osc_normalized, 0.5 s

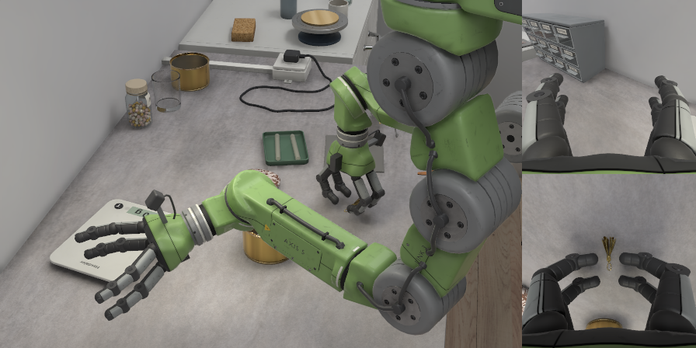R 409 -174 770, 0 0 -100, -99 16 0, 26, tips 18 -21 131, 18 21 130, -18 21 130, -18 -21 130. L 496 391 929, 49 83 -26, 86 -51 0, 126, tips 18 74 147, 18 -74 147, -18 -74 147, -18 74 147. Camera -293 977 1711, 53 -65 -54, -79 -62 -2

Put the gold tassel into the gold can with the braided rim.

[-0.004, -0.001, -0.074, 0.003, 0.000, 0.006, 0.59, 0.000, 0.000, 0.000, 0.000, 0.000, 0.000, 0.000, 0.000, 0.000, 0.000, 0.000, 0.000, 0.000, 0.000, 0.000, 0.000, 0.000, 0.000, -1.00, 0.000, 0.000, 0.000, 0.000, 0.000, 0.000, 0.000, 0.000, 0.000, 0.000, 0.000, 0.000]
